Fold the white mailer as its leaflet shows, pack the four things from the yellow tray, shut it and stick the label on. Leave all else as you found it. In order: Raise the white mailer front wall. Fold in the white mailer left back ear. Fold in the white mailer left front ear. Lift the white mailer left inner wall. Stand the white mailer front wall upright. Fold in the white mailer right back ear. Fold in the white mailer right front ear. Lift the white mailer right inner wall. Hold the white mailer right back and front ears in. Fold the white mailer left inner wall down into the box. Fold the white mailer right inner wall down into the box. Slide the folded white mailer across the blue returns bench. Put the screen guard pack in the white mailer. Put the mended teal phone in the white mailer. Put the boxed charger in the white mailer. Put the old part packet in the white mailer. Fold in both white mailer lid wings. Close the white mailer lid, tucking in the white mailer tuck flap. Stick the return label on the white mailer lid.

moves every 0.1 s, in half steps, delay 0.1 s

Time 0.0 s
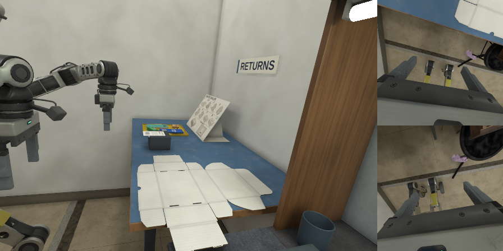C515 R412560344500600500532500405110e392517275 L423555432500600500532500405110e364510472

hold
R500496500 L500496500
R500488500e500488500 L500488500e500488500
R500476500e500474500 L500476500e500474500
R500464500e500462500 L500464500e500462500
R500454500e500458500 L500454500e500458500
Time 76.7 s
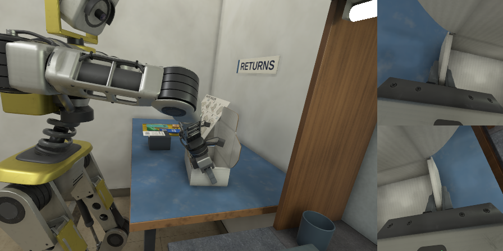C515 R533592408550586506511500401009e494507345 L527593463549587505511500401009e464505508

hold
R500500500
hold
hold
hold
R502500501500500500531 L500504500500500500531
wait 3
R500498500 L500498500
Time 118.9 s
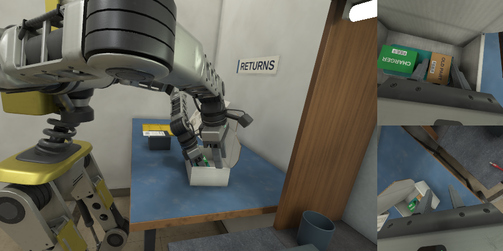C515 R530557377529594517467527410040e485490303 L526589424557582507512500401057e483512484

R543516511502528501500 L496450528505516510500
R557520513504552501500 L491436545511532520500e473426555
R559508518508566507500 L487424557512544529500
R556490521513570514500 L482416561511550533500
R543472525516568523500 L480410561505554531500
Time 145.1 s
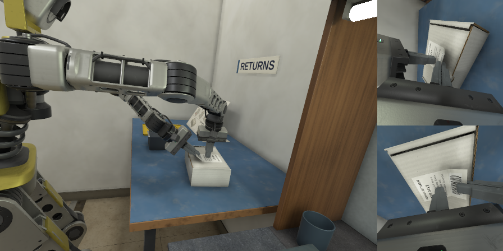C515 R527578431498598517401500487000e493503362 L517576428581557511443582492000e421516464

hold
hold
L498498499500500500513
L496496499
L488490497
R500508500 L476484495
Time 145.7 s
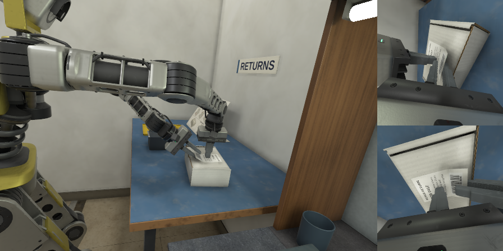C515 R526578431497598517401500487000e493503362 L515574427581557510443582492013e420515465

R500498500 L465474498
R494486498 L462470501e491472529
R474484496 L462474516e485468537
R456490493 L468482530
R458502494 L478490533
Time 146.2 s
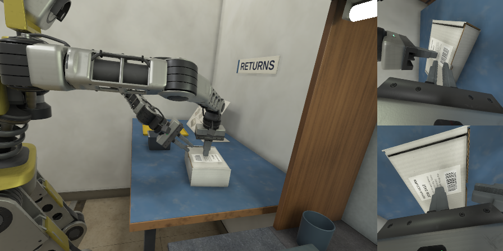C515 R521576431498598517401500487000e494500359 L506568430581557511443582492013e417509474

R470510495 L486494525
R484518497 L494498513
R494520498
R500514500 L500502500
R500506500 L500502500
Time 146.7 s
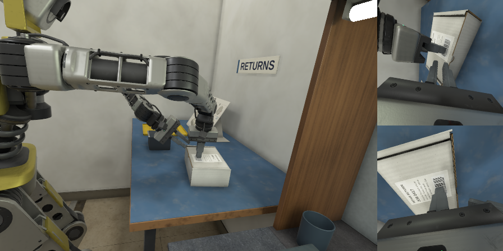C515 R517578430498598518401500487000e494501357 L504567434581557511443582492013e415508477

R500494500
R500480500
R500466500
R500464500
R500478500
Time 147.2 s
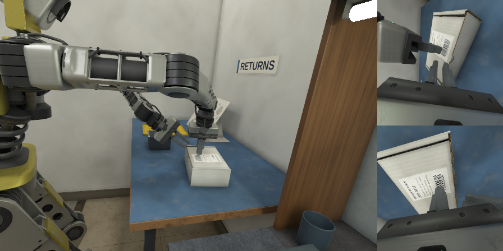C515 R517573430498598517401500487000e494498356 L504568434581557511443582492013e415508477

hold
R500498500
hold
hold
hold
R498490491500500500540 L500492508500500500540
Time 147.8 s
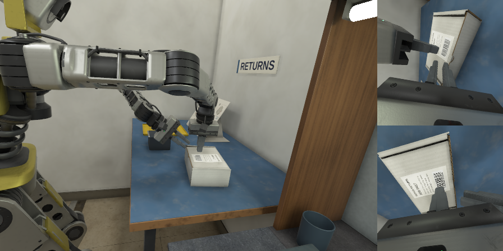C515 R517571430497598517401500487000e494498356 L504568434581557511443582492013e415508477

R495478482500500500540 L497482516500500500540
R493460469500500500540 L496468528500500500536
R492450458500500500526 L494458536
R490438449e496460443 L494450542
R487434444e492462435 L493448544
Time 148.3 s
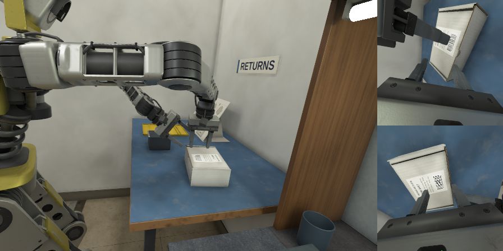C515 R515562423498598517401500487059e494491345 L503560440581557511443582492060e411502483

R487436446 L495448544
R489444451 L496454541
R492458464 L495466530
R495470476 L496476522
R498486487 L499488510
